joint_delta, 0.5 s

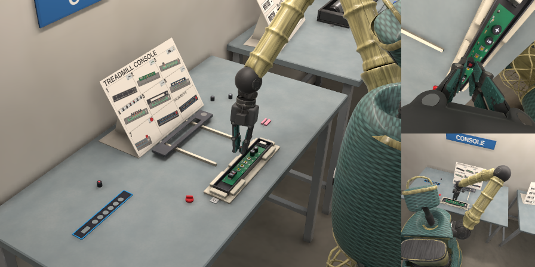R joints 150 29 27 134 -48 -34 -35, 522 -114 99, 0 21 -98, -100 1 0, 16. Torso joints 567. Base. Camera 136 1309 1171, 29 -77 -57, -94 -35 0

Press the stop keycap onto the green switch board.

R501499475531469529517484 B500500500
